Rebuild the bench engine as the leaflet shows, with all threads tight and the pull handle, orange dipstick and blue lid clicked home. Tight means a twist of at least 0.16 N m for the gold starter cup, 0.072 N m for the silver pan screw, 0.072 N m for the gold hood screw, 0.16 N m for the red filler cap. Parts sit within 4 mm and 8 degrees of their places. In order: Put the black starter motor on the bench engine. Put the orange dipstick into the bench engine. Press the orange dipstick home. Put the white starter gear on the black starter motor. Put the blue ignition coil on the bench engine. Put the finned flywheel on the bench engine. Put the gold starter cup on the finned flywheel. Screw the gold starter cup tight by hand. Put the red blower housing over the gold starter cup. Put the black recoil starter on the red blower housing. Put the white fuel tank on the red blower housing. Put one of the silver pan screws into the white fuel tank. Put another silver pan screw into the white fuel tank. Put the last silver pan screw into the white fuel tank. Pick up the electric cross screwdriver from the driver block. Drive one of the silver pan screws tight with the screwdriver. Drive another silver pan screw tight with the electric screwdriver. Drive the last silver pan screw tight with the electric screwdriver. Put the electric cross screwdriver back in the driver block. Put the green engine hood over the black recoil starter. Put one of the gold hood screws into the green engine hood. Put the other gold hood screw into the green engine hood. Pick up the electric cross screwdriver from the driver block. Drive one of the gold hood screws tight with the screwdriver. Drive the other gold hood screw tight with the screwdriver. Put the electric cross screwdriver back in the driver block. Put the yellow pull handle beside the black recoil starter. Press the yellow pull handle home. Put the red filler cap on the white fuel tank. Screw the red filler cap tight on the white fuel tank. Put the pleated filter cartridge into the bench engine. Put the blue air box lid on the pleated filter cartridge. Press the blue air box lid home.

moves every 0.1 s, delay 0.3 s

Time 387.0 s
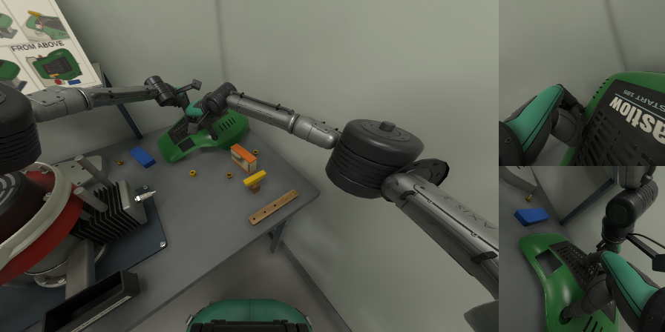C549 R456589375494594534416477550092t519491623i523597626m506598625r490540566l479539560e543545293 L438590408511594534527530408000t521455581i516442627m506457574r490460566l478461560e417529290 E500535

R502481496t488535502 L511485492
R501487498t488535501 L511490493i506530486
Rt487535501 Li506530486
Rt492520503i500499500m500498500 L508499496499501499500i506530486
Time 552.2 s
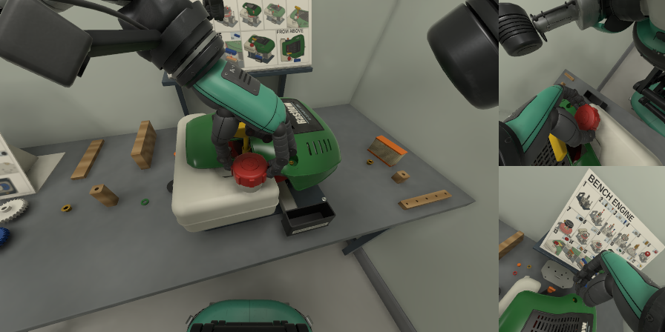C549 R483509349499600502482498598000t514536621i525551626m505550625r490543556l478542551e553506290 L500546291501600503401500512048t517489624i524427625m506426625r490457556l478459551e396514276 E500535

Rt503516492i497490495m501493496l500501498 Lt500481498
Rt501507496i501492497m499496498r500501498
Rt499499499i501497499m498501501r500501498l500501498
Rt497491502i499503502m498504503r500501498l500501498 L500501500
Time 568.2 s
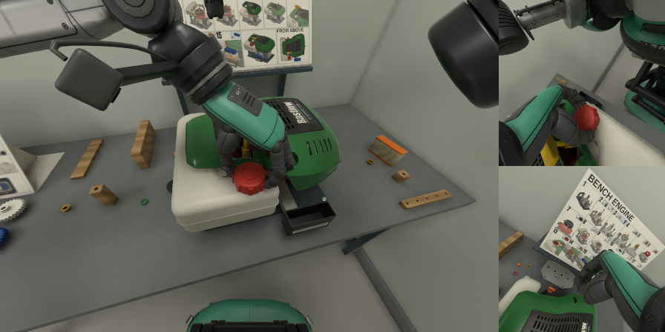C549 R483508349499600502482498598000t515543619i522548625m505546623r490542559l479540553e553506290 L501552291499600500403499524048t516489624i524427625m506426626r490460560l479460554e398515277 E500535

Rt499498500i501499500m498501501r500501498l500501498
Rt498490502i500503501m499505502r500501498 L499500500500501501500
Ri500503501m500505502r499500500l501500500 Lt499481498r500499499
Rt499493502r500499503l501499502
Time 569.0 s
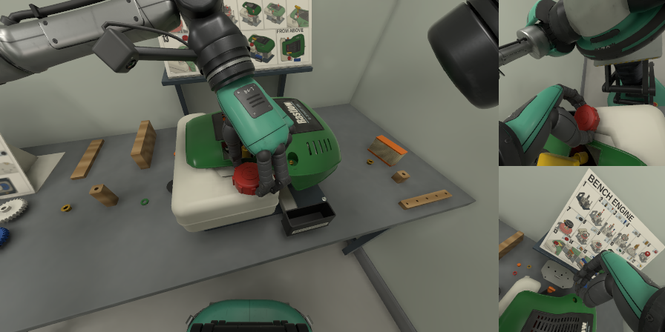C549 R483508349499600502482498598001t514535621i525552626m505551625r490542556l478542551e553506290 L500552290500600500433500575047t515489624i524427625m506426626r490458556l478458551e409520286 E500535

Rt502516492i497493496m497493495r500501497 L500500501500499500500t500502500i500498500m500498500
Rt501507496i500496498m497497498l500501498 L500500500t500503500i500498500m500498500
Rt501498500i503498500m499501501r500501498l500501498 L500500500500493500500t499507500i500490500m500491500r500501502l500501501
Rt500489503i501503501m502506503r500501498 L500500501501473500500t499510500i500488500m500489500r500501504l501503503
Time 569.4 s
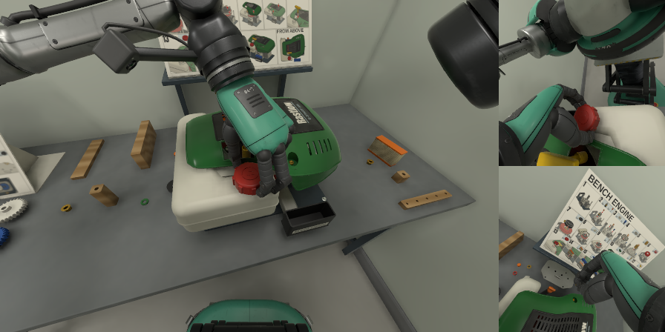C549 R483508349499600502482498598000t515544619i521549625m506546623r490543557l478541552e553506290 L500552291500600500433500574051t515490624i524425625m506424626r490459556l478458551e409520286 E500535

Rt499490503m502505503r499500500l501500500 L500500501501455500500t499510500i500491500r500501507l501502505e468490477
Rr500499503l501499502 L500499501500448499500t499508499m500496499
Rt501507498i499498499m500496498r500498504l501498504 L500498500500447499500t500496500i500505500m500505499r500500506l500500506e475478472
Rt503524491i497492496m499488493 L501499500501448499500t500495500i500505500m500505500
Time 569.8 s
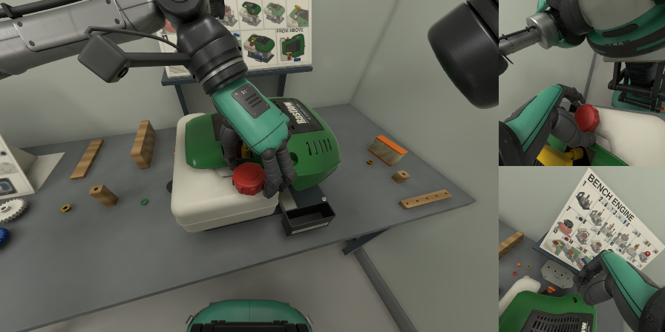C549 R483509349499600502482498598000t515542619i525550626m504547624r490544555l478542550e553506290 L500552291500600500421499562063t515494625i524417626m506416626r490460558l478460552e405519284 E500535

Rt505534482i496486492m498483488r500500501l500500501 L501499500501453499500t500494500i500505500m500505500
Rt504527486i497489494m498488492r500501498l500501498 L501499500500472499500t500495500i500505500m500505500e497482488
Rt503518491i498493496m497492495 Lt500495500i500505500m500505500
Rt502509496i502495498m497496498r500501498l500501498 Lt500494500i500505500m500505500
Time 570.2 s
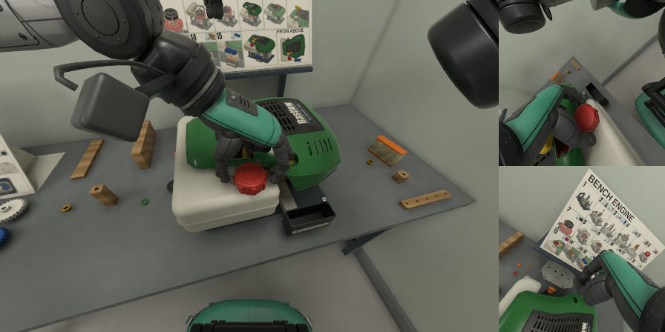C549 R483509349499600502482498598000t515540620i523545624m508547623r490542559l479540554e553506290 L500553292499600500402499482064t515496624i524418625m506417625r491460566l479461559e395511273 E500535

Rt501501499i504499500m498500500r499501498l500501498 Lt500494500i500505500m500505500
Rt499492502i502504502m498504502r499501498 Lt500499500i500505500m501505500
Rm500504502r500500499l501500500 L500499499500501500500t500501500i500505500m501505500
Rr500499502l501499502 Li499500500m500505500
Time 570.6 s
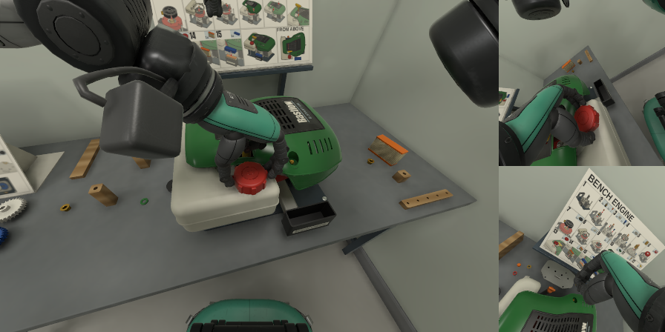C549 R483508349499600502482498598000t515543620i524548625m506547624r490543556l478542551e553505290 L500552291500600500406500466054t515492624i524423626m506423625r491460566l479461560e394506269 E500535

Rt502513495i498493497m499493496r500498504l501499503 L500500500t500495500i499502499m500501499
Rt504529486i495484492m499485491r500499503 Lt500487500i499505499m500503499r500500498l500500498
Rt505533482i495482490m499483489r500500501l500500501 Lt501480499i499509499m500506498r500500497l501500497
Rt504522488i496487493m499489493r500501497l500501498 L500499500500501500500t501480498i499509499m500507498
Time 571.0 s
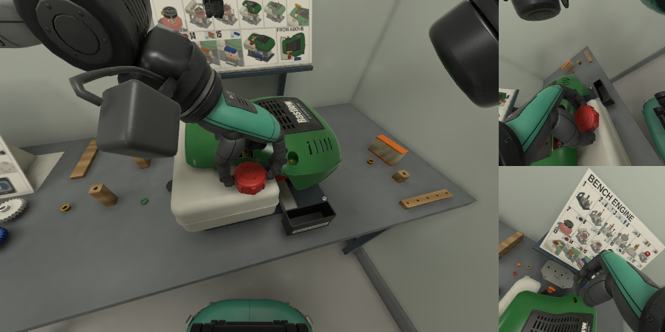C549 R483508349499600502482498598001t514535621i524552626m505551625r490543556l478541551e553505290 L500552291500600500406500467052t515493624i524425626m506427626r491460566l479461560e394506269 E500535

Rt502514493i499491496m498493496 L501500500500505500500t501480498i499511498m500509498r500500497l501499497
Rt500506497i500495498m498497499 L501501500500512500500r500500497
Rt499497500i501499500m499501501r500501498l500501498 L500501499500525500500t500481498l500500498
Rt498489503i500504502m501506503r500501498 L500501499500534500500r499500497l500500498
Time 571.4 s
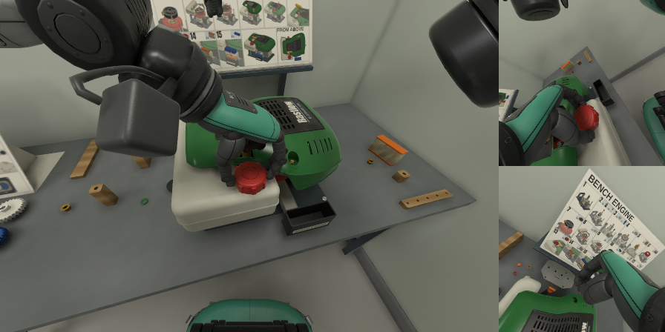C549 R483508349499600502482498598000t516544619i522549624m507546623r490542557l478542552e553505290 L500552291500600500405500468048t516490625i524426626m506427625r491460563l479461557e394506270 E500535

Rr500501500l500500501 L500501499500532500500
Rr500499503l501498503 L500501499500526500500i499510498r500499497l500499498
Rt500505499i499496498m500497499r500498505l501498504 L500501500500523500500e510507511
Rt503522492i496487495m500489494 L500501500500522501500
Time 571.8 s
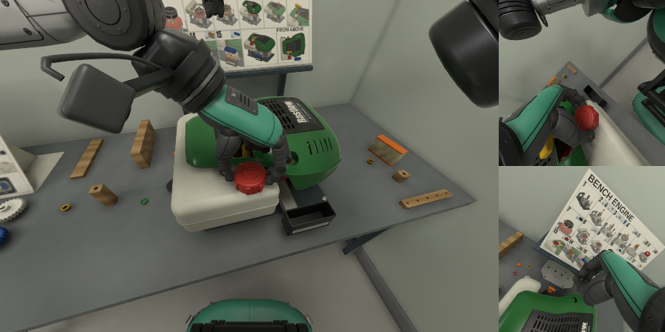C549 R483508349499600502482498598000t515540619i525551626m505548624r490543554l478543549e553505290 L500552291500600500400500505048t516490625i524427625m507427625r490460560l479460554e395512273 E500535

Rt506534483i494482490m499483489r500500501l501500501 L500501499500521501500t498480497r499499499l500499498
Rt505529484r500501498l500501499 L500501499499521500500
Rt503517491i496490494m501492495l500501498 L499501499499522500500
Rt501508495i498493497m499496497r500501497 L499501499500521500500t495481497r500499499
